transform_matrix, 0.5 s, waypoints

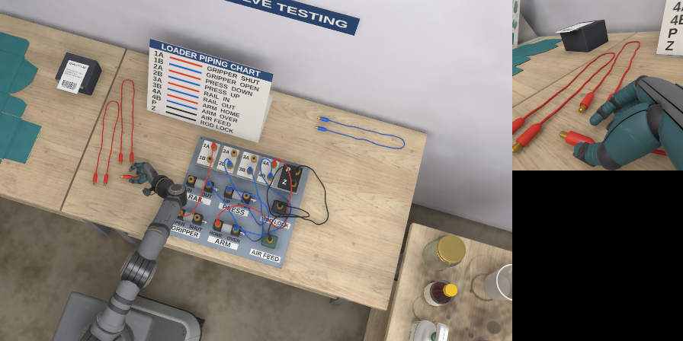R 601 130 17, -30 79 -54, 94 35 0, 14, tips 12 21 104, 13 58 105, 6 37 63. Base. Camera 178 -419 1957, 28 7 -96, 30 -95 2
matrix: -0.187 0.937 -0.296 0.601 0.504 0.350 0.790 0.130 0.843 -0.001 -0.538 0.017; gripper: 0.014; thumb: 0.012 0.021 0.104; index: 0.013 0.058 0.105; middle: 0.006 0.037 0.063
base: 0.000 0.000 0.000

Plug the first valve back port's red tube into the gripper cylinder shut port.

matrix: -0.169 0.957 -0.234 0.596 0.560 0.289 0.777 0.142 0.811 0.001 -0.585 0.004; middle: 0.006 0.037 0.062
